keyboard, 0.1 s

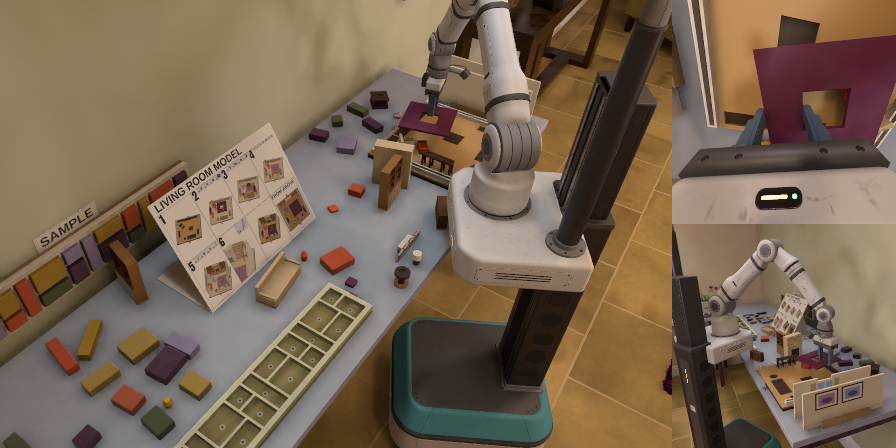R 332 1022 1674, 0 100 0, -34 0 -94, 50. Base. Camera 1102, 1 68 73, 100 -1 0

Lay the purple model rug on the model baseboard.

> d24 f6 s2 e3 x4
